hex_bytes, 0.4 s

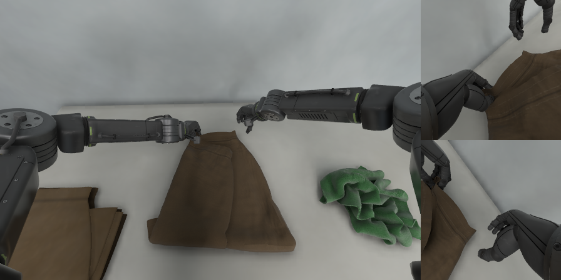R 127 505 512, -3 100 6, -40 -6 91, 43, tips 13 12 105, 18 67 105, 3 67 105, -11 68 102, -23 69 92. L -52 545 481, 20 97 9, -24 14 -96, 0, tips 9 -43 100, 18 -49 105, 1 -51 106, -10 -44 103, -24 -45 92. Base. Head 0 49. Camera 1368, 0 75 66, 100 0 0

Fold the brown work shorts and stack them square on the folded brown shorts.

8DD7747F580B82A5096B580080080080080C80080081380080080C800800800800800800800800800800FFF800800800800800800800800800800800800800800800800800800800800
